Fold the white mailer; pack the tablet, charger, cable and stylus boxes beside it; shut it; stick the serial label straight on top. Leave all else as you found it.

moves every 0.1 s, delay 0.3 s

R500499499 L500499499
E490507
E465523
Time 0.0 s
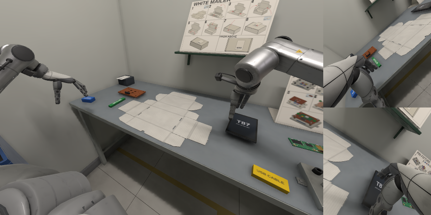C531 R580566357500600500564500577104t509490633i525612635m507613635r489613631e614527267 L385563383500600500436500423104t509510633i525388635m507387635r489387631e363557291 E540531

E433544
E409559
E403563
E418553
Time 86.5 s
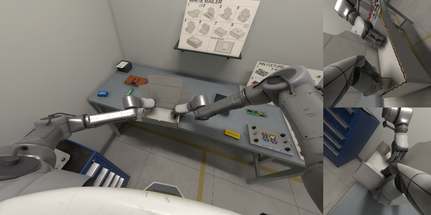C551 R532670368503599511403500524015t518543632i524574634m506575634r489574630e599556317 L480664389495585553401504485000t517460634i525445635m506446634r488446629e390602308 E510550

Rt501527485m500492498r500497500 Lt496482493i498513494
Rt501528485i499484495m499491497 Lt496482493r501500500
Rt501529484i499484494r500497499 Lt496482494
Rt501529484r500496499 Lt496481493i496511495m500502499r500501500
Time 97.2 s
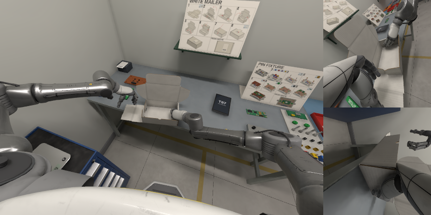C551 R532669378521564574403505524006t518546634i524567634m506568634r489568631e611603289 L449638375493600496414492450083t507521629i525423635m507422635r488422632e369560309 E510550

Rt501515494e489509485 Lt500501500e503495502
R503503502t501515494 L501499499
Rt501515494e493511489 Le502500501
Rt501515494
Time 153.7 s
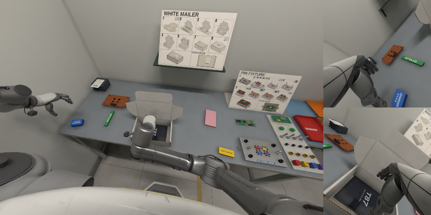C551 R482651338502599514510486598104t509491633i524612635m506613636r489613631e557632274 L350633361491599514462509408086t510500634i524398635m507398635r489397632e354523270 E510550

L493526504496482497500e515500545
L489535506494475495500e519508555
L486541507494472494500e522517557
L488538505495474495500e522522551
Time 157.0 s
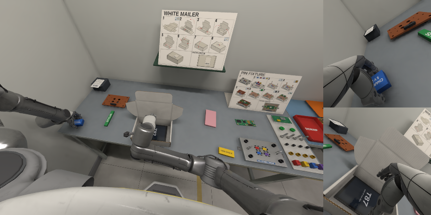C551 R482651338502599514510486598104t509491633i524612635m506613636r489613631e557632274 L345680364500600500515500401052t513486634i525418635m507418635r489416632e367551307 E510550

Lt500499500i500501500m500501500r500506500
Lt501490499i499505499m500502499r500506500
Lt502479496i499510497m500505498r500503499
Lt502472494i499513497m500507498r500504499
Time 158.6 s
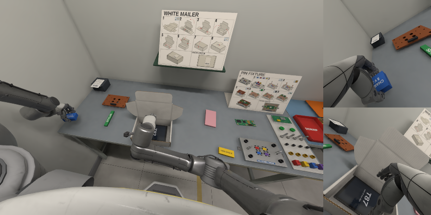C551 R482651338502599514510486598104t509491633i524612635m506613636r489613631e557632274 L345658364500600501515501401043t513482634i525423635m507423635r489423632e366532303 E510550

Lt502473494
Lt502473494
Lt502473494
Lt502473494
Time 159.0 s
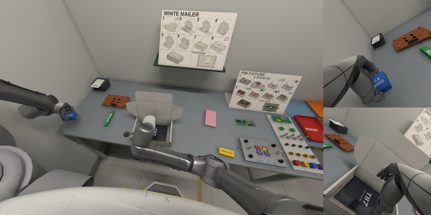C551 R482651338502599514510486598104t509491633i524612635m506613636r489613631e557632273 L345657364500600500515500401043t513482634i525423635m507423635r489423632e366529302 E510550

L501498500t502473494
Lt502473494
Lt502473494
L501497499t502473494
Lt502473494
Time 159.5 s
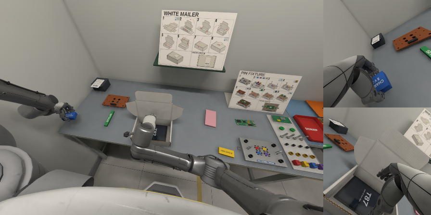C551 R482651338502599514510486598104t509491633i524612635m506613636r489613631e557632274 L345657364500600500515500401043t513482634i525423635m506423635r489423632e366529303 E510550

Lt502473494
R513499493500501500500 L503486499501504500500t502473494
R534498482501503500500 L506464499502512500500t502473494
R549497474502505500500e537510479 L509448498503516499500t502473494
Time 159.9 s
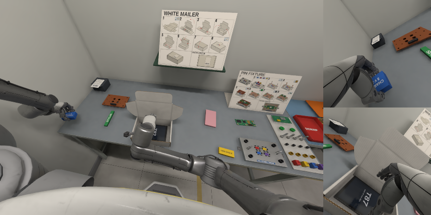C551 R482651338502599514510486598104t509491633i524612635m506613636r489613631e557632274 L345657365500600500515500401043t513482634i525423635m506423635r489423632e366529303 E510550

R553498471501505500500e540508477 L511442498504518499500t502473494
R553499472501505499500e539506474 L511442499504518499500t502473494
R553499473501505499500e539504472 L510444500503518499500t502473494
R552500474500505499500e540501471 L510445500503518498500t502473494
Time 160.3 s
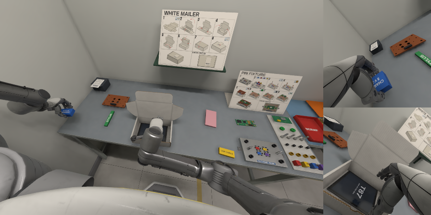C551 R495651331502599516515484598104t509491633i524612635m506613636r489613631e567635267 L347644364501600502501502400043t513482634i525423635m506423635r489423632e362522291 E510550

R552500473500506499500e540498470 L510443499503518499500t502473494
R553499473501506499500e541495468 L513442498503518499500t501473494e495500473
R554499472501505499500e542491465 L517444499503517499500t501473494
R554499473501505499500e542487463 L524447501502517498500t501473494
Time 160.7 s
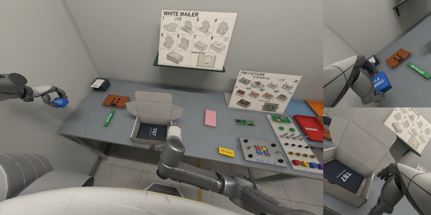C551 R517650320503599517521483596104t509491633i524612635m506613636r489613631e585637255 L351621366503600507473508404043t513482634i525423635m506423635r489423632e355519271 E510550

R553499473501506499500e542482462 L533454504502515498500t501472494
R552499473501506499500e542477461 L542469505502510499500t501472494
R552499473501505498500e542472459 L549483506501505499500t501473494
R552499473501505499500e542465458 L553494506500502499500t501472494
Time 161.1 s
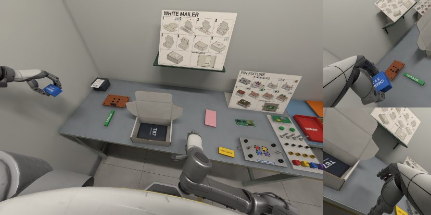C551 R540650309505598518529481594104t509491633i524612635m506613636r489613631e605633238 L358597367506599510450512414043t513482634i525423635m506423635r489423632e353518261 E510550

R552499473501505499500e541459458 L554500506t501472494
R552500473501505499500 L554507506t501472494
R552499473501506499500e524456444 L551515506t501473494
R552498473501506499500e518452443 L538515504t501473494
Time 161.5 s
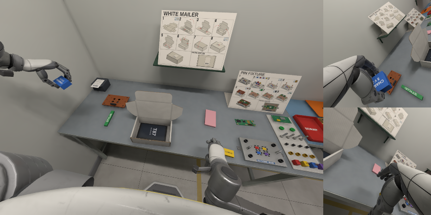C551 R563649297508598519536479591104t509491633i524612635m506613636r489613631e624620220 L377589370508599511442513420043t513482634i525423635m506423635r489423632e353518262 E510550

R552499472502505499500e523439457 L518508500t501473494
R552499473502505499500e524432471 Lt501472494
R552499473502505499500e521430481 Lt501472494
R551499473502505499500e517430489 Lt501473494
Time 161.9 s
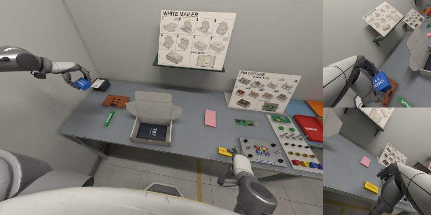C551 R588649284510598519544478587104t509491633i524612635m506612636r489613631e640591193 L399595373508599511442513420043t513482634i525423635m506423635r489423632e354517270 E510550

R552499473501506499500e513433497 Lt501473494
R552499473501506499500e510436503 Lt501473494
R552499473501505499500e506442512 L500499499t501472494
R539499479501504499500e504460515 Lt501472494
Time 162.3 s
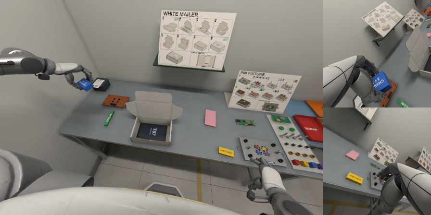C551 R611649273512597521550476583104t509491633i524612635m506612636r489613631e648560188 L399595373508599511442514420043t513482634i525423635m506423635r489423632e354517270 E510550

R518499490e502483508 Lt501473494
Lt501473494
Lt501473494
Lt501472494
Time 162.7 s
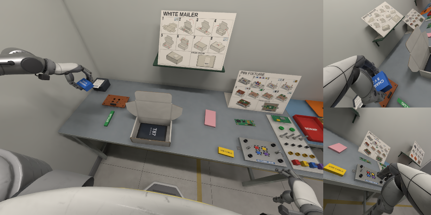C551 R629648264514597521555475580104t509491633i524612635m506612636r489613631e650542192 L399595373508599511442514420043t513482634i525423635m506423635r489423632e354517270 E510550

Lt501472494
Lt501473494
R500501499 L499500499t501473494
Lt501473494
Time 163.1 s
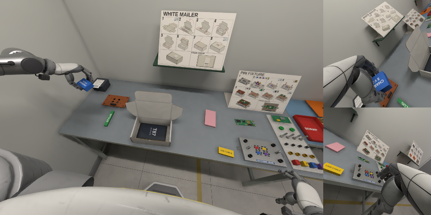C551 R630649263514597521555474579104t509491633i524612635m506612636r489613631e650541192 L399595373508599511442514420043t513482634i525423635m506423635r489423632e354517270 E510550

Lt501473494m500507498
Lt501473494
Lt501473494
Lt501473494 B500500501
Lt500473494 B501500508
Lt500473494 B504499520
Lt500473494 B506498535
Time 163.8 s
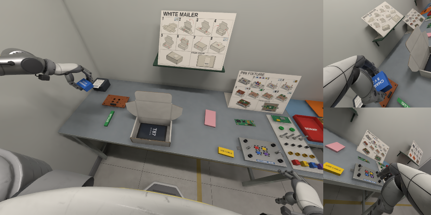C551 R630649263515597521555474579104t509491633i524612635m506612636r489613631e650542192 L399596373508599511442514420043t513482634i525423635m507423635r489423632e354517270 E510550

Lt500473494 B508498547
Lt500473494 B510498557
Lt500473494 B512498566
Lt500473494 B512498570
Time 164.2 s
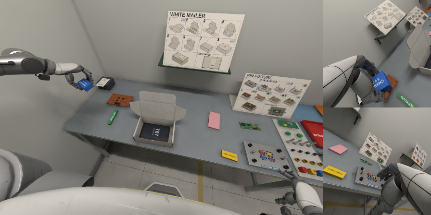C551 R630649263515597521555474579104t509491633i524612635m506612636r489613631e650542192 L399596373508599511442514420043t513482634i525423635m507423635r489423632e354517271 E510550

Lt500473494 B512497572
Lt500473494 B512497571
Lt500473494 B512498564
Lt500473494 B510498556
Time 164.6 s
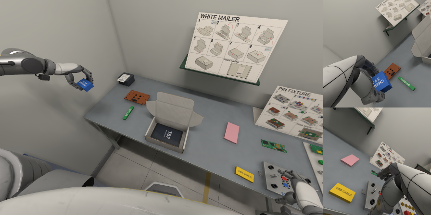C551 R630649263515597521555474579104t509491633i524612635m506612636r489613631e650542192 L399596373508599511442514420043t513482634i525423635m507423635r489423632e354517270 E510550

Lt500473494 B508498546
Lt500473494 B506499533
Lt500473494 B503500518
Lt500473494
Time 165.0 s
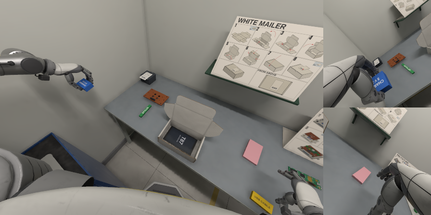C551 R630649263515597521555474579104t509491633i524612635m506612636r489613631e650542194 L399596373508599511442514420043t513482634i525424635m507423635r489423632e354517268 E510550

Lt500473494
Lt500473494
Lt500473494
Lt500473494
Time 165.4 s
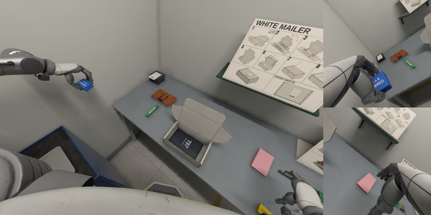C551 R630649263515597521555474579104t509491633i524612635m506612636r489613631e650542192 L399596373508599511442514420043t513482634i525423635m507423635r489423632e354517270 E510550

Lt500473494i498514496
Lt500473494
Lt500473494
Lt500473494
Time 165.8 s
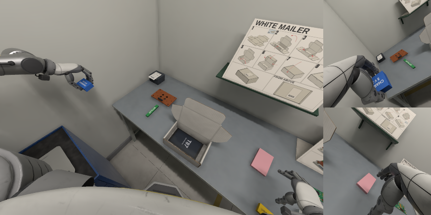C551 R630649263515597521555474579104t509491633i524612635m506612636r489613631e650542192 L399596373508599511442514420043t513482634i525423635m507423635r489423632e354517270 E510550

Lt500473494
L509503496t500473494
L528512490t500473494
L543518485t500473494
L549519483t500473494i499514497
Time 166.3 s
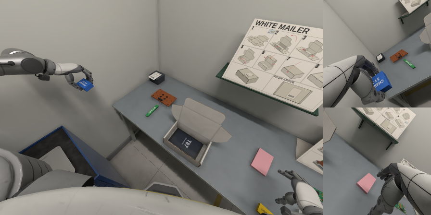C551 R630649263515597521555474579104t509491633i524612635m506612636r489613631e650542192 L399596373508599511442514420043t513482634i525423635m506423635r489423632e354517270 E510550

L550520483t500473494
L550521482t500473494
L550521482t500473494
L550521483t499473494
